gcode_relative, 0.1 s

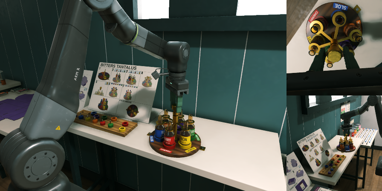R 557 -184 164, 0 0 -100, 67 74 0, 39. Base. Camera -147 -441 494, 81 47 -35, 49 -87 -2

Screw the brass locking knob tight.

G91 G1 X0.1 Y-0.2 Z0.7 A0.0 B0.0 C2.8 S38.9
